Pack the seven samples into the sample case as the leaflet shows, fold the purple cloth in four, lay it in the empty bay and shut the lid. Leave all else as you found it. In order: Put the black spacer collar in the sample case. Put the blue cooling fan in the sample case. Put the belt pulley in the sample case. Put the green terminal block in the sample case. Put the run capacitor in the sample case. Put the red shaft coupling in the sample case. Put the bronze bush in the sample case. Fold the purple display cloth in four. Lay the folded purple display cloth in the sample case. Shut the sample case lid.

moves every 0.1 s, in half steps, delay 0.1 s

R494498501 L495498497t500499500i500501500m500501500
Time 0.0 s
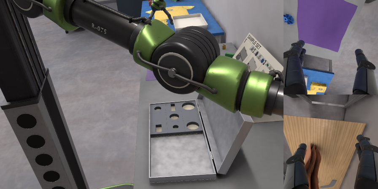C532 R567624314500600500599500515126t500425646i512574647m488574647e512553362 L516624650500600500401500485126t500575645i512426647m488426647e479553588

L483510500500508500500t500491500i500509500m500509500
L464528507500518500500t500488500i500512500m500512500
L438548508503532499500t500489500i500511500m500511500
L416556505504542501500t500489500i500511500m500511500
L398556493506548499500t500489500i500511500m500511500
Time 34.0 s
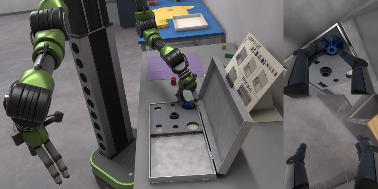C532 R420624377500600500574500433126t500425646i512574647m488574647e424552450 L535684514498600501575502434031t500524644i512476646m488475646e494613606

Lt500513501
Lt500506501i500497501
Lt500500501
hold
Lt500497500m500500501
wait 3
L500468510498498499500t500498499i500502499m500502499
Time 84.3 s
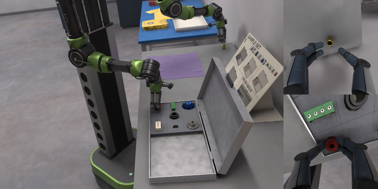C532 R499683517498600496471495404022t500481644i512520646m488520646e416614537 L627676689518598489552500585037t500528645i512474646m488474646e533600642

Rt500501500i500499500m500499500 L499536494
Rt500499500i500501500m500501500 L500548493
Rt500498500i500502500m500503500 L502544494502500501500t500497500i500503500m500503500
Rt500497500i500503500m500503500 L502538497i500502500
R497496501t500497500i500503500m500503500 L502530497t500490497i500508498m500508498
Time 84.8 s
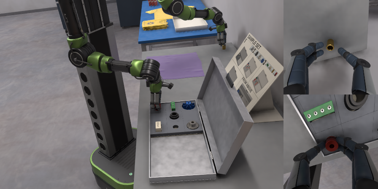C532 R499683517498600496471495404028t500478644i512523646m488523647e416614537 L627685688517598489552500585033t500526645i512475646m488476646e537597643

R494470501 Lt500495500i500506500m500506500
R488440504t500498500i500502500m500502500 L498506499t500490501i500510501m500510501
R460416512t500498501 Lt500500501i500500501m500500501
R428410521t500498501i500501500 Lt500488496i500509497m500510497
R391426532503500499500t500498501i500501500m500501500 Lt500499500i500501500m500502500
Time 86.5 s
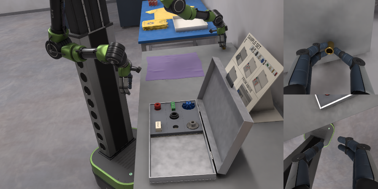C532 R464662527499600499471499404036t500473645i512526647m488526647e386607555 L628687688517598489552500585012t500514643i512484646m488486646e539596644

L473442476500506500500
L450426439500512500500
L432432402500518500500
L420452370500522500500
L417470356499524502500
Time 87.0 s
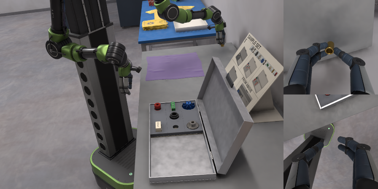C532 R464662527499600499471499404036t500473645i512526647m488526647e386607555 L620677677517598489558500581012t500514643i512484646m488486646e521607632

L418488351501526503500
L421498351501526503500
L421504351499526502500
L421504351499526502500
L418502351499526502500
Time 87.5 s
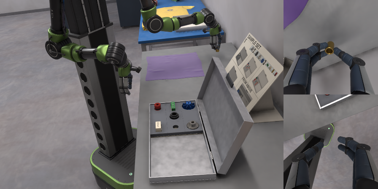C532 R464662527499600499472499404036t500473645i512526647m488526647e386607555 L604675646513598487572500570012t500514643i512484646m488486646e498613621

L415500352499528502500
L411498354499528502500t500478489i500522490m500520491
L410498355499530502500
L409496357499530502500
L409494357499530502500
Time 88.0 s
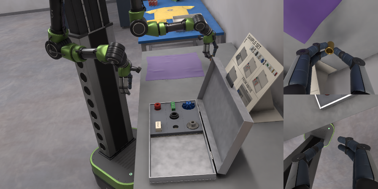C532 R464662527499600499471499404036t500473645i512526647m488526647e386607555 L588675619510598486583500556012t500514643i512484646m488486646e482613619

L408492359499530502500
L404490361499532502500
L403490363499532502500
L401488361499534502500
L403486363499534502500
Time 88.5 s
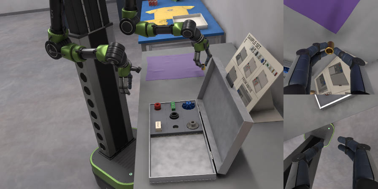C532 R464662527499600499471499404036t500473645i512526647m488526647e386607555 L567673587505599485594500535012t500514643i512484646m488486646e471611630

L404486361499536502500
L408486359498536503500
L410488355498538503500
L414488353498538503500
L418488351498540503500
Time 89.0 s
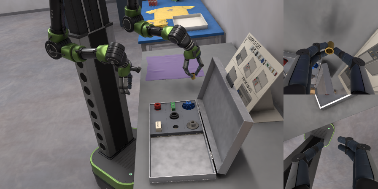C532 R464662527499600499471499404036t500473645i512526647m488526647e386607555 L548670558501599484600501510012t500514643i512484646m488486646e480612633

L423488347498542503500
L427488345497544505500
L431490343497546505500
L435490341497546505500
L440492340497548505500
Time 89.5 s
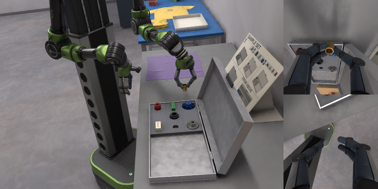C532 R464662527499600499471499404036t500473645i512526647m488526647e386607555 L533668526494599484598503479012t500514643i512484646m488486646e490614617

L444492338497548505500
L446498339497550505500
L449506341497548505500
L453522356497546505500
L460534375498538503500
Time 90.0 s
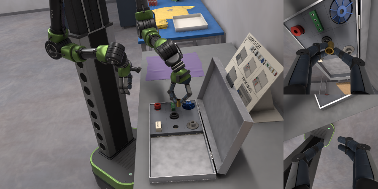C532 R464662527499600499471499404036t500473645i512526647m488526647e386607555 L521668493486598487585505447012t500514643i512484646m488486646e496609591

L471544412498528503500
L481544446499516502500t500479490i500523489m500520490
L491532477499508502500
R499498504
hold
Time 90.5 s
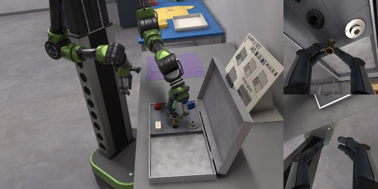C532 R464662527499600499472499404036t500473645i512526647m488526647e385607555 L516677478482598490575507434012t500514643i512485646m488487646e497604578

hold
hold
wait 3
L501500503
L502500504
hold
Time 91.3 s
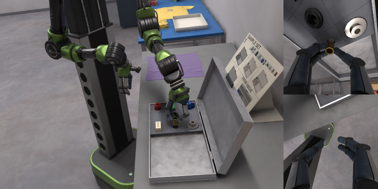C532 R464662527499600499471499404036t500473645i512526647m488526647e385607555 L516677478482598489575507434012t500514643i512485646m488487646e497604579

hold
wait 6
L499498502
L497500501502500497500
L496502499507500493500
L496506499508500491500
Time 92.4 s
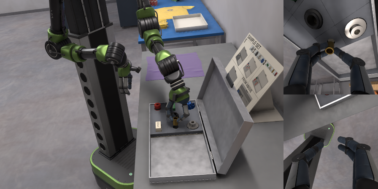C532 R464662527499600499471499404036t500473645i512526647m488526647e385607555 L517677478482598490575507434012t500514643i512485646m488487646e497604578

L497510498508500491500
L497512498
L497514501
L499514502501500498500
L501512503
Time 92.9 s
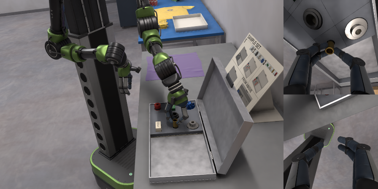C532 R464662527499600499471499404036t500473645i512526647m488526647e385607555 L516680477487599494575506434012t500514643i512485646m488487646e497602575

L501512503
L501512503
L499512502
L499512502
L501512503
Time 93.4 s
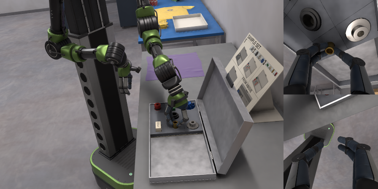C532 R464662527499600499471499404036t500473645i512526647m488526647e385607555 L516683477487599495575506434012t500514643i512485646m488487646e497602573

L501508503
L501506503
hold
L501498503
hold
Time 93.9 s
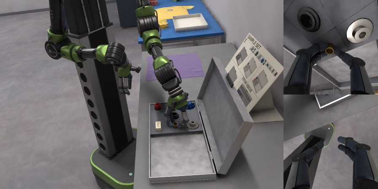C532 R464662527499600499471499404036t500473645i512526647m488526647e385607555 L516684477487599495575506434012t500514644i512485646m488487646e497601573

hold
hold
hold
hold
Lt500481491i500521490m500518492
Lt500491497i500510497m500508497
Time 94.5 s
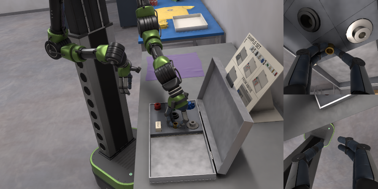C532 R464662527499600499471499404036t500473645i512526647m488526647e385607555 L516684477487599495575506434012t500515644i512485646m488487646e497601573

Lt500501500i500499500m500499500
Lt500501500i500498500m500498500
Lt500502500i500497500m500497500
L499500502t500502500i500498500
Lt500502500
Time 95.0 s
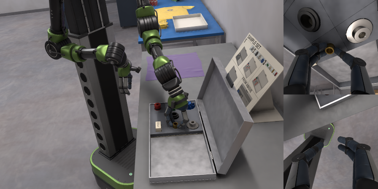C532 R464662527499600499471499404036t500473645i512526647m488526647e385607555 L516684477487599495575506434018t500517644i512481646m488483646e497601573

Lt500502500i500499500
Lt500502500
L499480504t500502500
L500456507500498500500t500503500i500498500m500499500
L505428525501492498500t500511501i500490500m500489500
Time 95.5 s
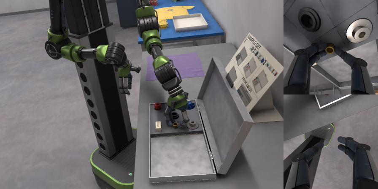C532 R464662527499600499471499404036t500473645i512526647m488526647e385607555 L516682477487599495575506435021t500519644i512481646m488483646e497602574

L508410549502484497500m500488500
L514418582503472492500t500509501i500492500
L519438613504460491500t500504501
L524460631507454490500t500502501
L525470636510452490500m500499501
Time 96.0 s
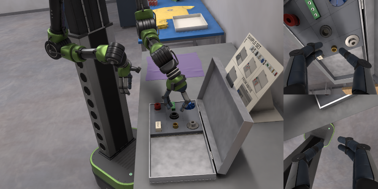C532 R464662527500600499471499404036t500473645i512526647m488526647e385607555 L519667494493600494587503451042t500530645i512471646m488471646e494609591

L525476626508454491500i500499500
L522480612510458492500
L516484589509466494500
L511488568508476496500
L507492543505484496500
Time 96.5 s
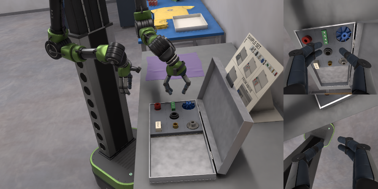C532 R464662527499600499471499404036t500473645i512526647m488526647e386607555 L523663516499600499597501477043t500531646i512470646m488470647e492613605

L503496524
hold
hold
hold
B500500501
B500501505
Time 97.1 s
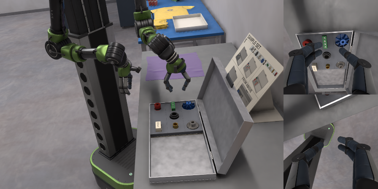C532 R464662527499600499472499404036t500473645i512526647m488526647e386607555 L524663519500600500598500481043t500531646i512470646m488470647e492613607

B499502513
B498503522
B497504531
B496505539
B495506547
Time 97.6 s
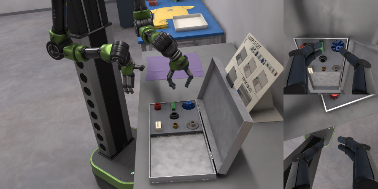C532 R469662531500600499478499402036t500473645i512526647m488526647e388607554 L529663526500600500599500488043t500531646i512470646m488470647e491613611

B495507555
B494508561
B493509567
B493510572
B493510578
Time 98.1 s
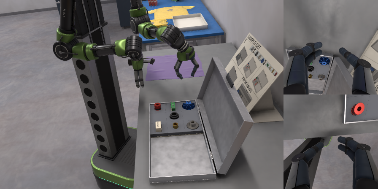C532 R483662545500600499502499400036t500473645i512526647m488526647e399607548 L542663556500600500599500512043t500531646i512470646m488470647e485613630

B492510581
B491511584
B491511586
B491511588
B491511588
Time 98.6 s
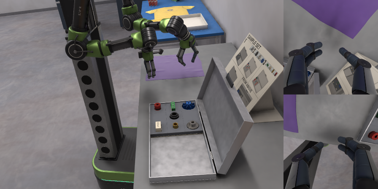C532 R494662568500600499532499405036t500473645i512526647m488526647e414607546 L548663595500600500591500541043t500531646i512470646m488470647e471613649

B492511587
B492511586
B492511584
B492511580
B492510575
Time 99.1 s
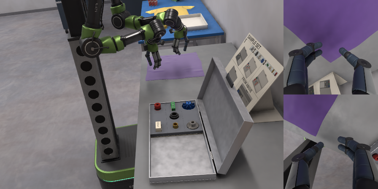C532 R499662593500600499559499419036t500473645i512526647m488526647e429607548 L542663636500600500575500566043t500531646i512470646m488470647e453613664

B493509571
B493508565
B494507559
B495507552
B496506545
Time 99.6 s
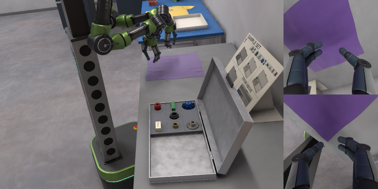C532 R497662611500600499574499433036t500473645i512526647m488526647e437607551 L531663661500600500559500580043t500531646i512470646m488470647e439613669

B497505536
B497503528
B498502519
B499501511
hold
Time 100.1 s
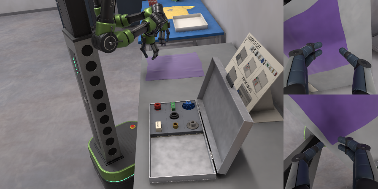C532 R495662619501600499581499441036t500473645i512526647m488526647e443607554 L523662673500600500550500586043t500531646i512470646m488470647e429613672

hold
hold
R515512506497478491500t500496500i500504500m500504500
R533526513493456483500 L496500499498496499500
R550538520493438475500m500503500 L490508493492472502500
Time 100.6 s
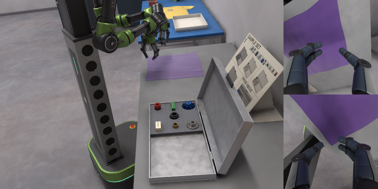C532 R497664620505600498586495450041t500470645i512528647m488529647e446608555 L523662673500600500550500587043t500531646i512470646m488470647e429613672

R556540521492432473500 L484518489483442503500
R558540521497428473500 L478526482473414503500
R560538519497426473500 L473530479470400501500
R558536518500426476500 L471530478471394497500
R560534519501426477500 L469530478473392493500
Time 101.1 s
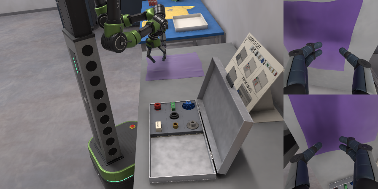C532 R511673624524597503597476499044t500469645i512530647m488530647e454611561 L519668669505599484496517599043t500531646i512470646m488470647e432613672

R560532519504426481500 L467530477475390490500
R564528520502426482500 L467530477476390489500
R567526519502424487500 L469528478481390489500
R570522519500424490500 L471526478484390489500
R571516520496424492500 L471522478487388491500
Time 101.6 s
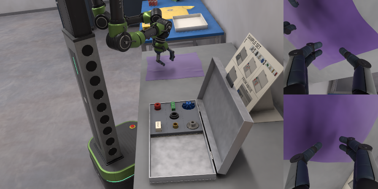C532 R525679629529594520581465548044t500469645i512530647m488530647e460613568 L513674664528594481430534563043t500531646i512470646m488470647e424613673

R571508520492424494500 L471520478487388494500
R573502521488424496500 L471514478488386499500
R575496522486424500500 L473508479488388504500
R576490523483424500500 L474500477490388508500
R577484526483426500500 L476494479489388512500
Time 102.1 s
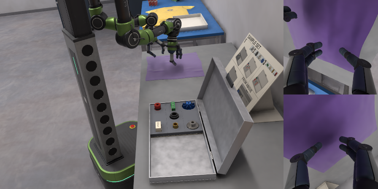C532 R540680634517595526542469585044t500469645i512530647m488530647e473614579 L508677660537593502408537491043t500531646i512470646m488470647e419614673

R577476526480426501500 L475488476488388514500
R578470527479426502500 L474482475486388517500
R579462530475426505500 L471478475483388517500
R578458532473428503500 L470474477482390519500
R577458533472430502500 L470472477478390519500
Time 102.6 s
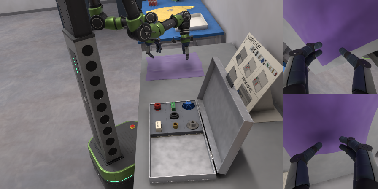C532 R555675639504598518497482598044t500469645i512530647m488530647e485611589 L504674656520597516436525428043t500531646i512470646m488470647e419614674

R574464534471432500500 L468472476474392516500
R560482526476446500500 L470476477472396512500
R542498520482460498500 L471484478474404509500
R520506509 L475498483479424505500
R508504503497490498500 L482510488483448503500
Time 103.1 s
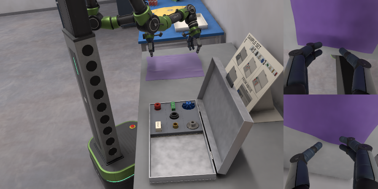C532 R569671645500600500457500590044t500469645i512530647m488530647e498605602 L497669650500600504507504400043t500531646i512470646m488470647e410613675

R500502500 L490512493490472500500
L495508497496488499500
hold
hold
R498498499 L498500499
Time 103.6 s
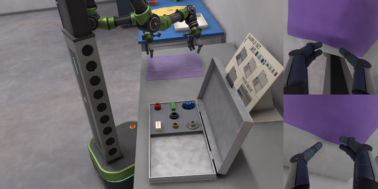C532 R569671645500600500456500590044t500469645i512530647m488530647e498605603 L496671650500600500520500402043t500531646i512470646m488470647e407613675

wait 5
R497498501
hold
hold
R499520497 L498520499
R500544493500502500500 L498544499
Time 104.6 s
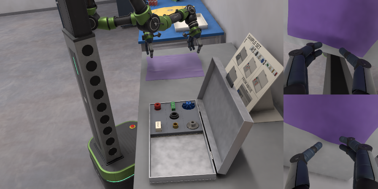C532 R569672645500600500456500590044t500469645i512530647m488530647e498605603 L496672649500600500519500402043t500531646i512470646m488470647e407613675

R501568491 L497568498500502500500
R503576492 L497578498
R501572496 L498572499
R498560496 L498560499
R497544498 L498544499
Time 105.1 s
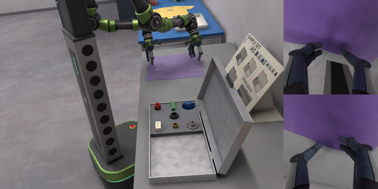C532 R569686644500600500456500590044t500469645i512530647m488530647e501604605 L496686649500600500519500402043t500531646i512470646m488470647e408613675

R498532499501502498500 L498534499
R498518499
L498508499
R498502499500500500500
hold
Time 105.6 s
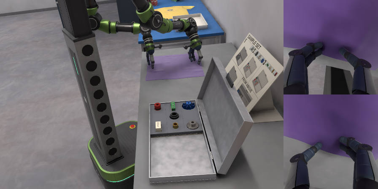C532 R569691644500600500457500590044t500469645i512530647m488530647e502603606 L496691649500600500519500402043t500531646i512470646m488470647e409613675

hold
R498498499
R498500499 L498502499
R498502499
R498506499 L498504499
R498506499 L498504499
R498508499t500505500i500495500m500495500 Lt500495500i500504501m500506500
